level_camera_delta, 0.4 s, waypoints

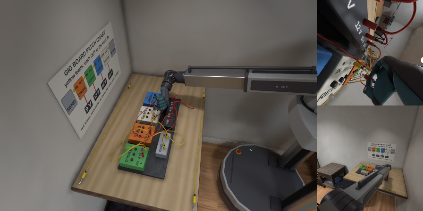R -43 762 711, -83 27 -48, 51 5 -86, 0, tips 19 37 104, 19 57 104, 7 32 70, -8 28 64, -17 31 56. Base. Camera 902, -1 72 69, 100 1 0

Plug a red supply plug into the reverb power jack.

R504536500498498494500t501508494i501496498m500500500r500500498l501500501 B500500500
